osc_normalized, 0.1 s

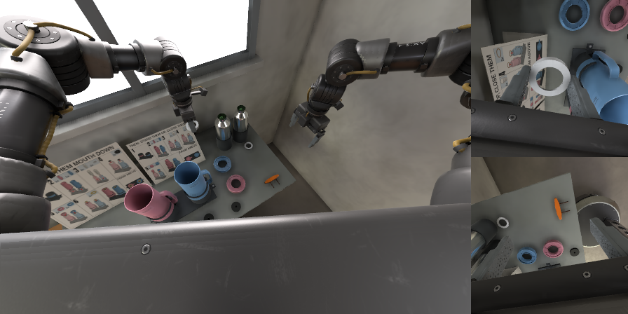R 499 -298 364, 0 0 -100, -91 -41 0, 110. L 593 159 345, 0 0 -100, -96 -30 0, 53. Base. Camera 119 -3 874, 49 -3 -87, -6 -100 0

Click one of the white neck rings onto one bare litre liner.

[0.000, 0.000, 0.000, 0.000, 0.000, 0.000, -1.00, 0.000, 0.000, 0.000, 0.000, 0.000, 0.000, 0.22, 0.069, -0.001, -0.074]
